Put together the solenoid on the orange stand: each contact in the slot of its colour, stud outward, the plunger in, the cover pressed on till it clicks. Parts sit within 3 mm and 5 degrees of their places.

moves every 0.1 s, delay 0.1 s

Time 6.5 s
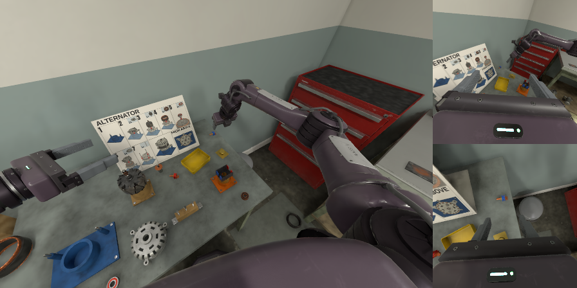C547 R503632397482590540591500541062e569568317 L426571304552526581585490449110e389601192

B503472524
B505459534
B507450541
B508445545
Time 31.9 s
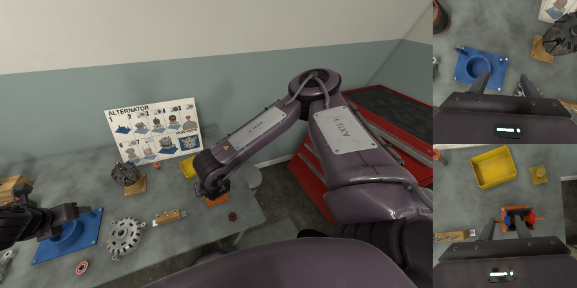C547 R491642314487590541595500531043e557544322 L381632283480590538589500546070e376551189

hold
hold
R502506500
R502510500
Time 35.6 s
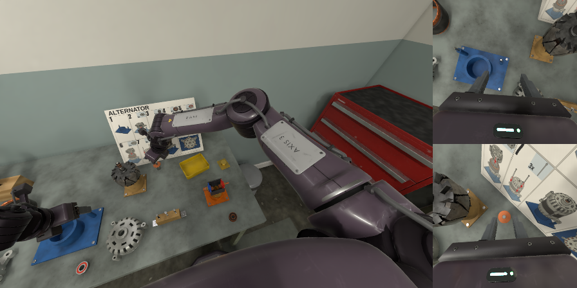C547 R426645350460590518540500592034e522552315 L382632283480590538589500546070e376551189

R500507499
R498513499
R498515499
R499515500
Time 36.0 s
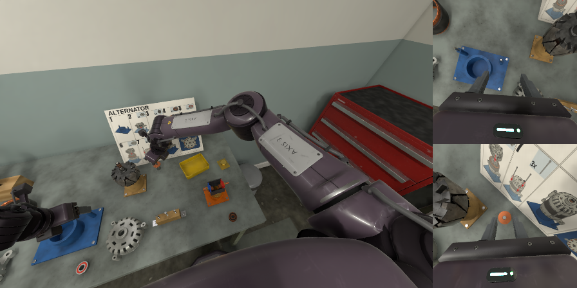C547 R424649350460590518540500592034e520555314 L382632283480590538589500546070e376551189

R500512499
R501507499500500500466
hold
R502501500
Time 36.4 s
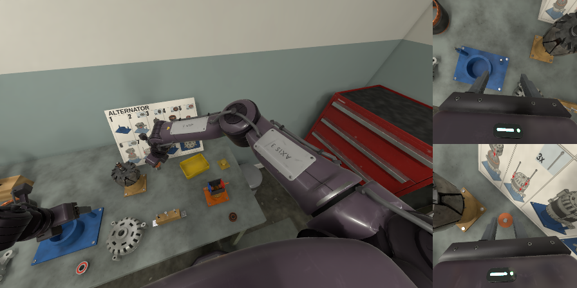C547 R423653351460590517540500592034e518558313 L382632283480590538589500546070e376551189

hold
hold
hold
hold
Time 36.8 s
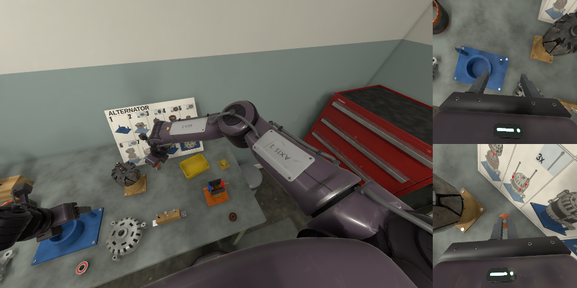C547 R423653351460590517540500592009e518558312 L382632283480590538589500546070e376551189

hold
hold
hold
R504500497
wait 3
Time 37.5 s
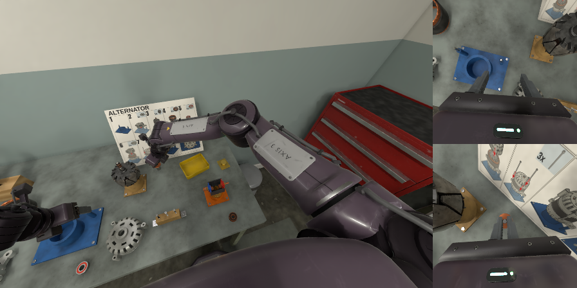C547 R423653350460590517540500592009e518558313 L382632283480590538589500546070e376551189

R503491499
R504482498
R513474495
R524470489500501500500
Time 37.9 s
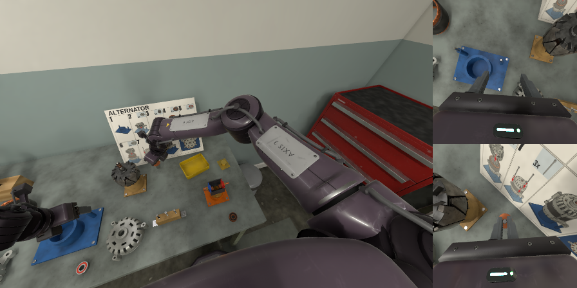C547 R425646349460590518540500592009e522552315 L382632283480590538589500546070e377551188

R535471485500503500500
R542475481500504500500
R546479480500504500500
R547482480499504500500e530480503
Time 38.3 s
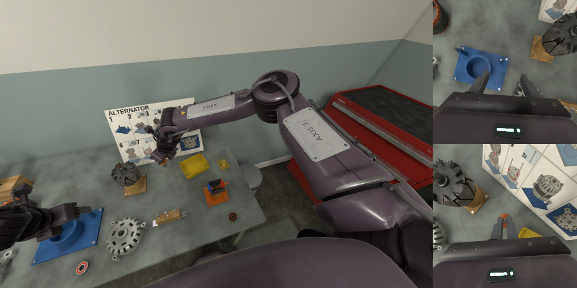C547 R442635342461590520545499589009e541542320 L382632283480590538589500546070e376551189

R547485479499504500500
R548487479500504500500
R549488478500504500500
R549488478499504500500
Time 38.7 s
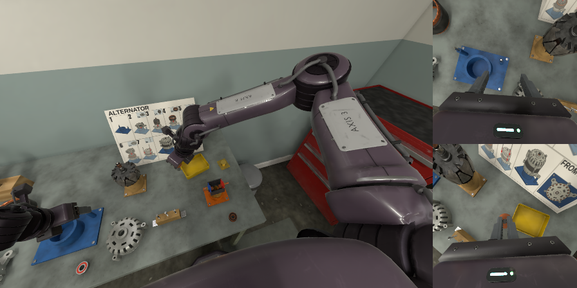C547 R462628333462589523550500586009e560535320 L382632283480590538589500546070e376551189

R550490479499504499500
R550492479500504499500
R550495479500504500500e529494490
R550498479500504500500e529495488
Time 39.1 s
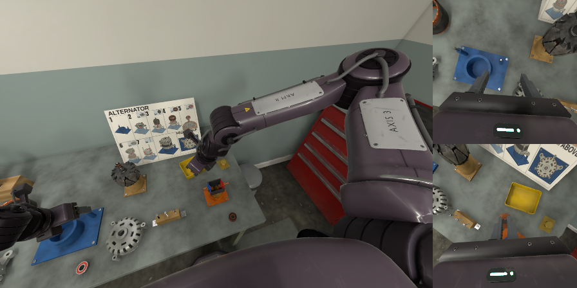C547 R482624323463590525555500583009e580533314 L381632283480590538589500546070e376551189

R546504481500504500500
R540511484
R526518490499501499500
R513522495
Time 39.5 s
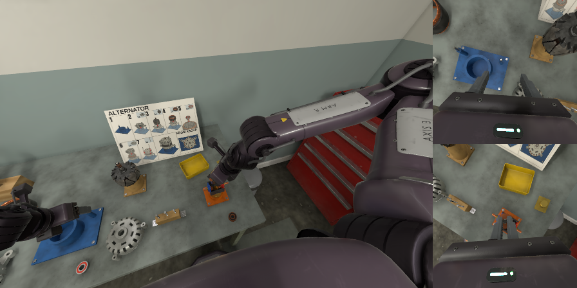C547 R498628317464590526558500581009e594537309 L381632283480590538589500546070e375552189

R505519498500501500500
R503513499
R503506500
R503502500
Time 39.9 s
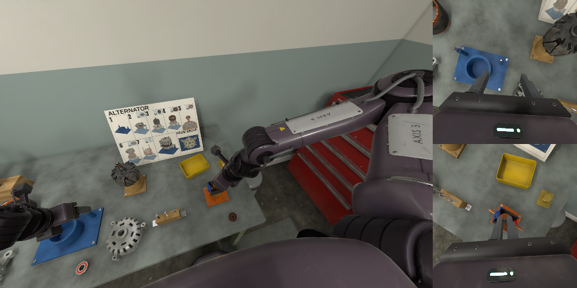C547 R499634316465590526559500581009e594540309 L381633283480591538589500546070e376552189

hold
hold
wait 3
R502501501
hold
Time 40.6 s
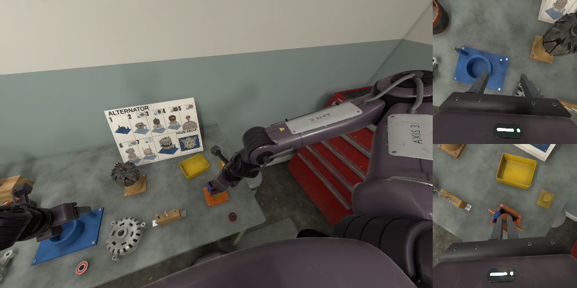C547 R499634316465590526559500581009e594540309 L381632283480590538589500546070e376552189

hold
hold
R502504500
R502508500500499500500
R502510500
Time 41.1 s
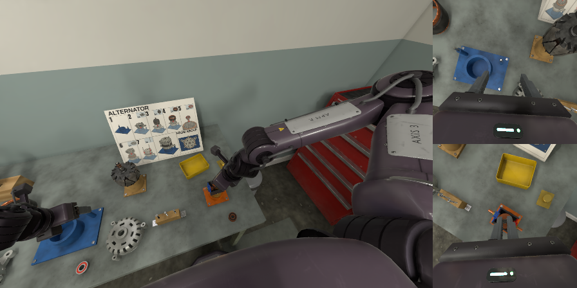C547 R498635316465590526559500581009e593541310 L381632283480590538589500546070e376552189

R502510500
R503513500e485509510
R503516500e486512510
R503513500500500500500e485509510
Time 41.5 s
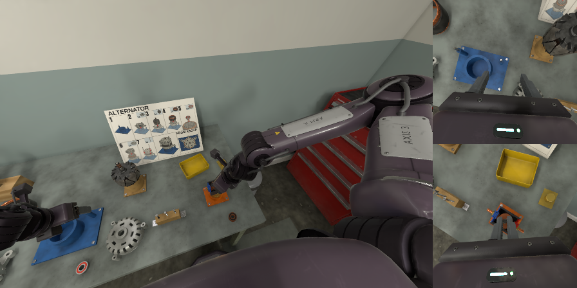C547 R498640316465590526559500581009e593545311 L381632283480590538589500546070e376552189

R503510500500500500510
R502506500500500500509
hold
hold
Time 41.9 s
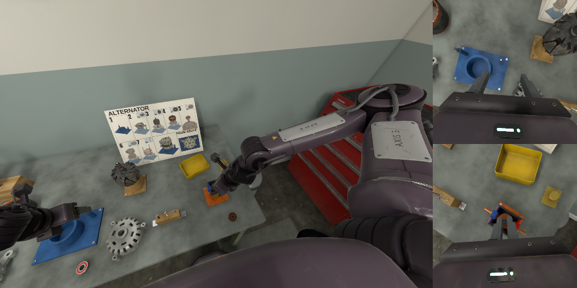C547 R498643316465590526559500581016e593547311 L381633283480590538589500546070e376552189

hold
hold
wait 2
R503493500
R503484500
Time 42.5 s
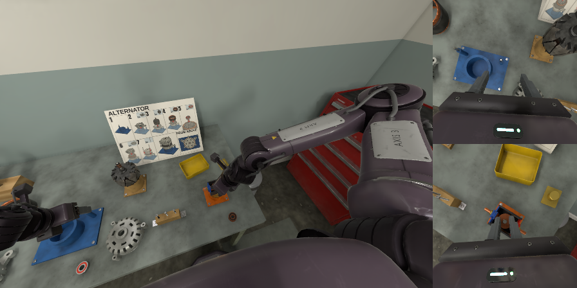C547 R498642316465590525559500581018e593546311 L381633283480590538589500546070e376552189

R503477502500502500500
R504475504500504500530
R506480514500509500500
R508489523500514499500
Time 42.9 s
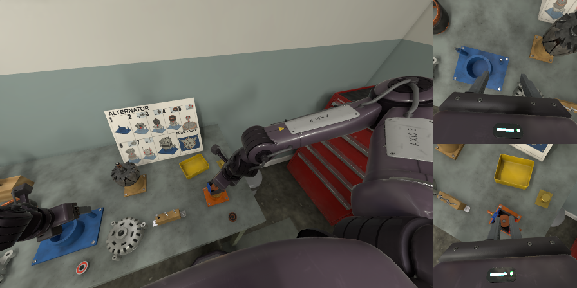C547 R499632319467590528564500577018e595542309 L381633283480590538589500546070e376552189

R509499528499517499500e478489511
R509507530499518500500
R509511530500518500500
R510513528500517500500
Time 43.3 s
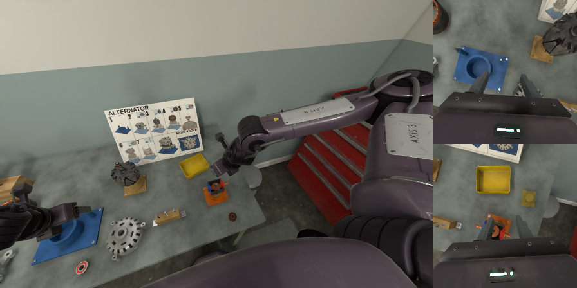C547 R502633332476591535582500557048e591541311 L381632283480590538589500546070e376552189

R510515527500517500500
R510516526500518499500
R509518525500518499500
R508519524500518500500
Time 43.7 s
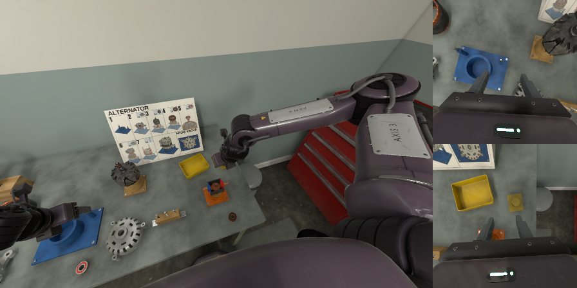C547 R506640344487591540595500532048e585544315 L381632283480590538589500546070e376552189

R508521522500518500500
R508522520500517500500
R507522517500516500500e470510511
R506522513500515500500e471510509
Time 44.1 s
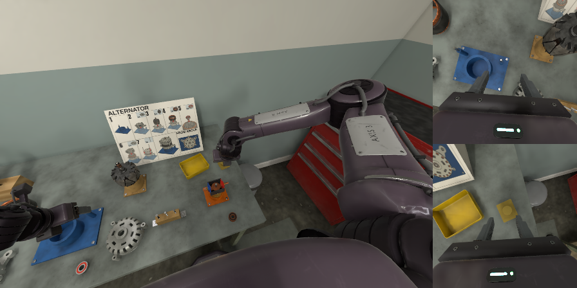C547 R508649353498591541600500506048e578549318 L381632283480590538589500546070e376551189

R504517508500511500500e474509508
R502511504500507500500
R502506501
hold
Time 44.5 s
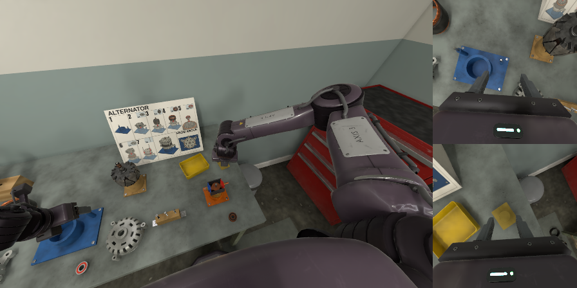C547 R509654355503591541600500494048e573551320 L381632283480590538589500546070e376551188

hold
hold
R502506502
R501511504
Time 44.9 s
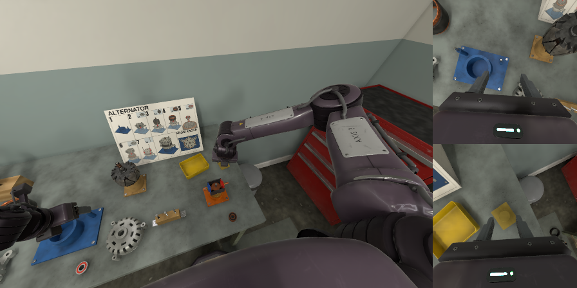C547 R509655356503591541600500495048e573552320 L381632283480590538589500546070e376551189

R501515504
R501515503
R502512502
R501507501500500501460
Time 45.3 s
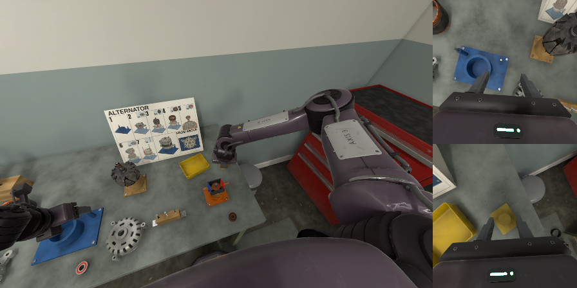C547 R509661357503591541600500495048e572555320 L381632283480590538589500546070e376551188

R502504500500500501460
R502501501500500500460
hold
R501501500500500500466
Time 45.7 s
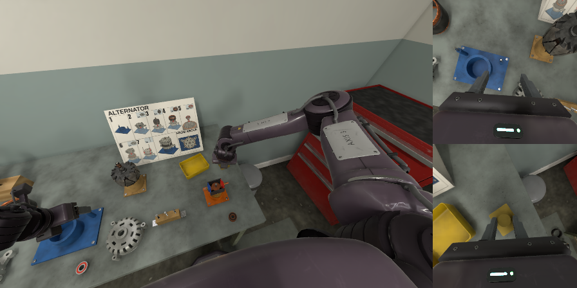C547 R509661358502591541600500495028e571555320 L381632283480590538589500546070e376551189

hold
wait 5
R501493500
R502483499500498500500
R502475497500494500500
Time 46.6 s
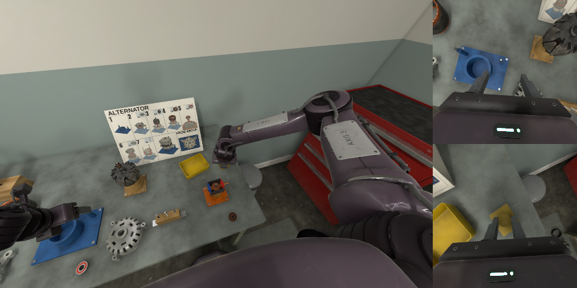C547 R509659358502591541600500495028e573554320 L381632283480590538589500546070e376551188

R502473494500489500500
R503474491500485500500e509481496
R504478488500482500500e511483495
R503481485500482500500e512487494
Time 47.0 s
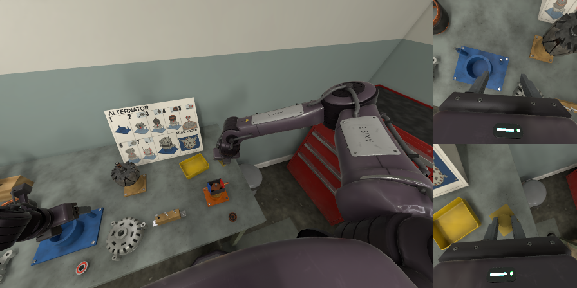C547 R509648354495591541599500514028e582546317 L381632283480590538589500546070e376551189

R504482483500482500500e513489493
R505483481500482500500e514490492
R506485480500482500500e512490492
R506487479500482500500
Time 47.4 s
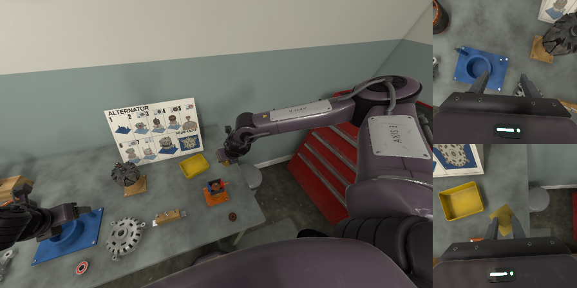C547 R510639347484591538591499541028e593543311 L381632283480590538589500546070e376552189

R505487479499482501500
R506489477499482500500
R506490476500481500500
R506491476500481500500
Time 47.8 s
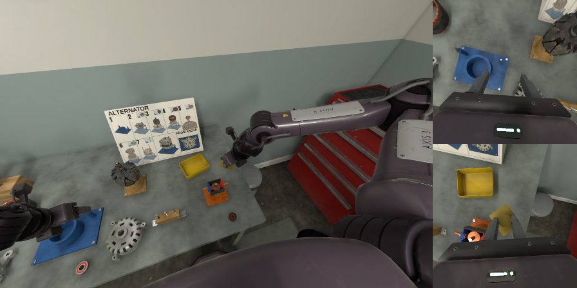C547 R512634337474591531576500564028e603542303 L381632283480590538589500546070e376552189

R506491476500482500500
R506492475500482500500e508505493
R505494474500482500500
R505497473499482500500
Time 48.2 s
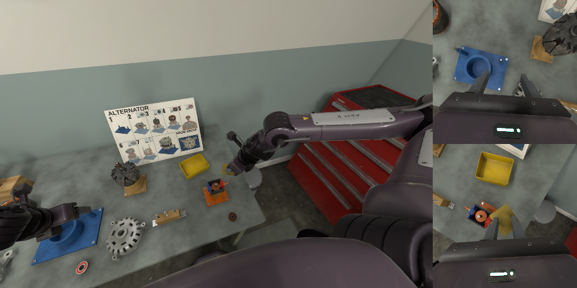C547 R514629326466591523555499583028e611546295 L381632283480590538589500546070e376552189

R504499474499482500500
R501505477500482500500
R498511481500484500500
R497512488499488501500
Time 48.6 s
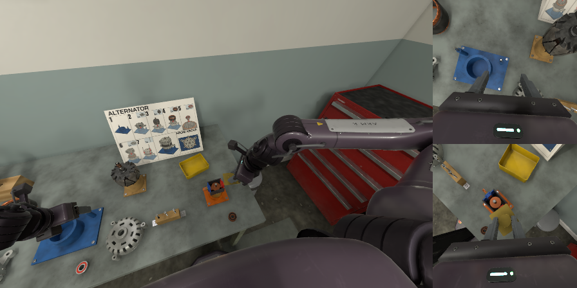C547 R513630316461591513531499595028e613548293 L381632283480590538589500546070e376552189

R498510496500492501500
R500506499500496500500
hold
hold
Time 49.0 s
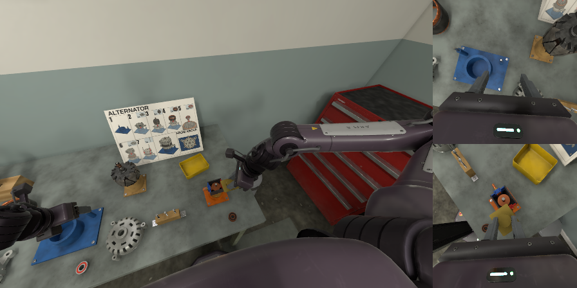C547 R512633313460591508521500598028e613548294 L381632283480590538589500546070e376552189

hold
R496501502
R489502503
R481503504501500500500
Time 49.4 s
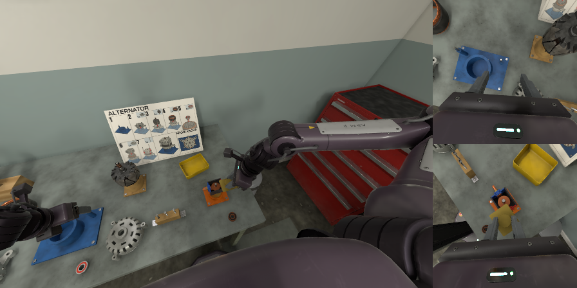C547 R509633314460591508521500598028e610547297 L381632283480590538589500546070e375552189

R476504505e462488534
R478507504e462490531
R484509503
R493509501
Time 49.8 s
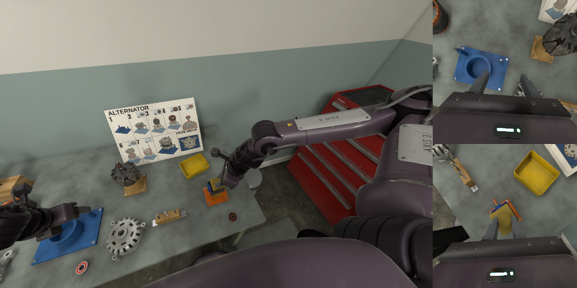C547 R500636316460591509521499598028e600545306 L381632283480591538589500546070e376552189

R500508500
R503506500
R502505500
R502504500
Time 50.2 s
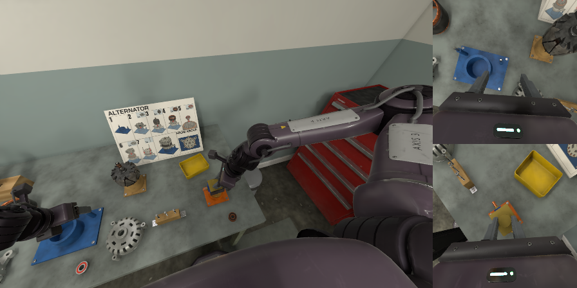C547 R498638316460591509521499598028e598546307 L381632283480590538589500546070e376552189

R502504499
R502504500
R502504500
R502505500
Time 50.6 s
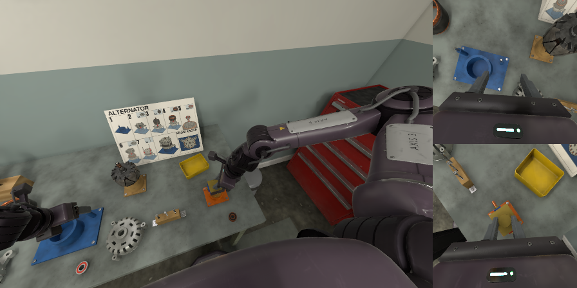C547 R499640316460591509521499598028e598546308 L381632283480590538589500546070e376552189

R503508500
R503511500
R503514500
R503515500
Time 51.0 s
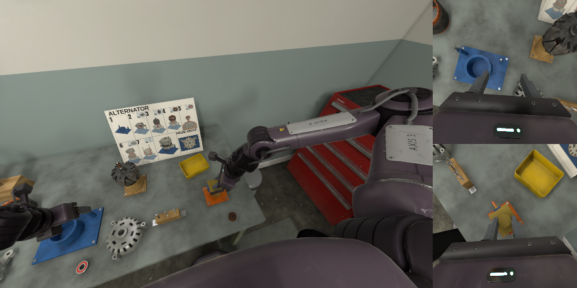C547 R498641317459591510521499598029e598548308 L381632284480590538589500546070e375552190

R503514500
R503513500
hold
hold
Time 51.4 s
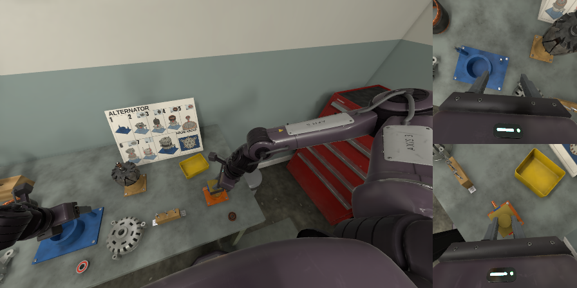C547 R498642317459590510521499598028e598548309 L381632284480590538589500546070e375552190

R503509500
R503506500
R503502500
R503499500
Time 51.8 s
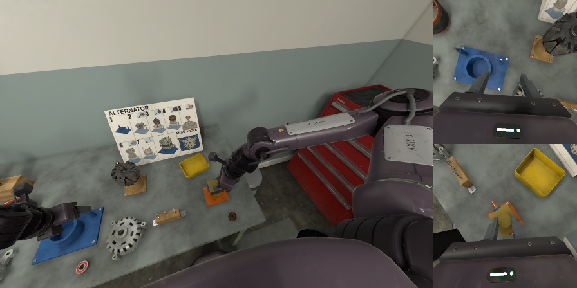C547 R498641316459591509521499598028e598548308 L381632284480590538589500546070e376552189

R503498500
hold
hold
hold
R503498500500500500512
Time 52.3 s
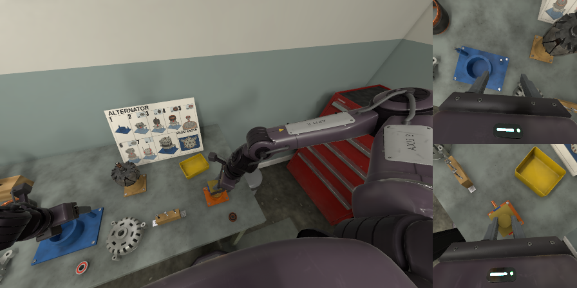C547 R499641316460591509521500598028e598547308 L381632283480590538589500546070e376551189

hold
hold
hold
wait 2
R502500500
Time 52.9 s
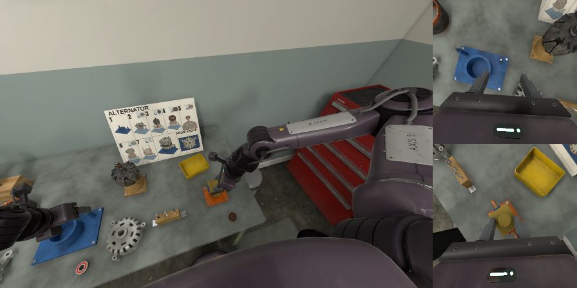C547 R499640316460591509521500598040e598547308 L381632283480590538589500546070e376552189

R501495500
R502488500
R502480499
R502473499500500500530e493482503
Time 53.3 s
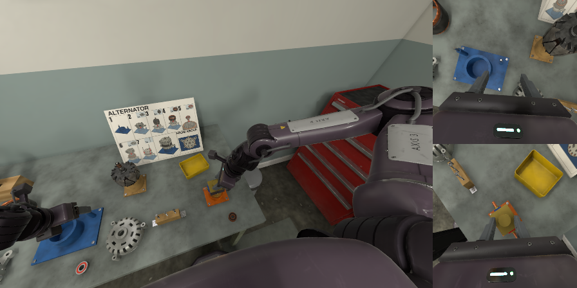C547 R499636316460591509521500598040e600545306 L381632283480591538589500546070e376552189

R502466500
R502460500
R502461500
R503466500
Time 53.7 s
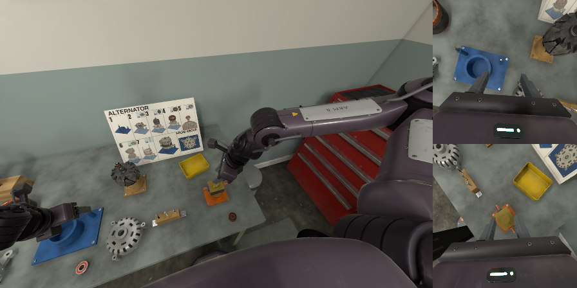C547 R499620316460591509521500598051e602539303 L381632283480590538589500546070e376552189

R502476500
R502486500
hold
R502499500
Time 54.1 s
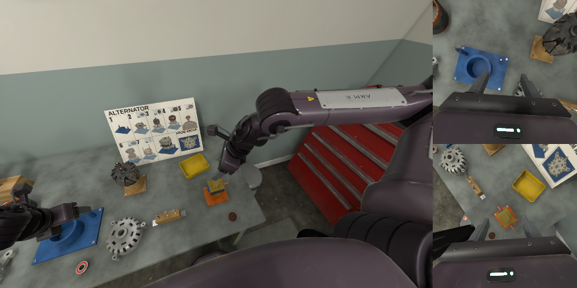C547 R499611316460591509521500598070e603536301 L381632283480590538589500546070e376552189

hold
hold
hold
hold
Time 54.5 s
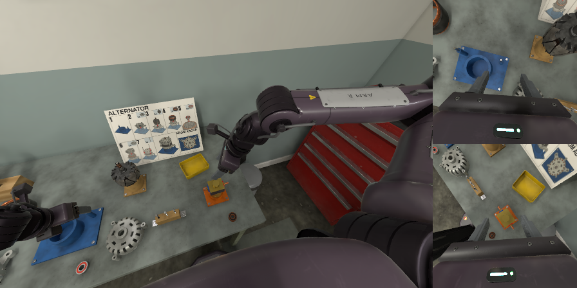C547 R499610316460591509521500598070e603536301 L381632283480590538589500546070e376552189

hold
hold
hold
hold
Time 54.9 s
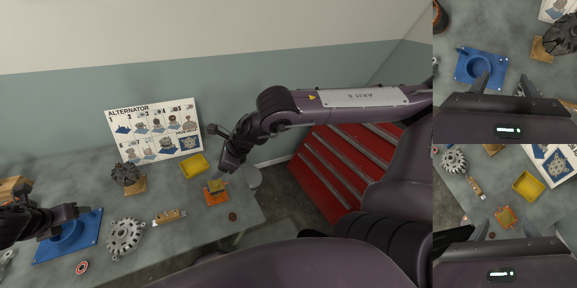C547 R499610316460591509521500598070e603536301 L381632283480590538589500546070e376552189

done
